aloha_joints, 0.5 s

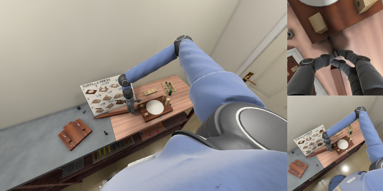R joints 88 38 -117 115 -68 -14 20, 608 -199 916, -1 -6 -100, -83 56 -2, 0, tips 0 -13 175, 15 16 179, -15 -3 172. Torso joints 887. Base. Head -30 49. Camera 126 -43 1700, 57 -33 -75, -50 -87 0
[1.531, 0.665, -2.036, 2.012, -1.195, -0.237, 0.342, 0.00, 0.000, -0.013, 0.175, 0.015, 0.016, 0.179, -0.015, -0.003, 0.172, 0.887, 0.000, 0.000, 0.000, -0.520, 0.850]

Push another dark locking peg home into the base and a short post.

[1.533, 0.624, -2.063, 1.994, -1.265, -0.251, 0.386, 0.00, 0.000, 0.012, 0.161, 0.015, -0.011, 0.166, -0.015, -0.011, 0.168, 0.887, 0.000, 0.000, 0.000, -0.520, 0.850]
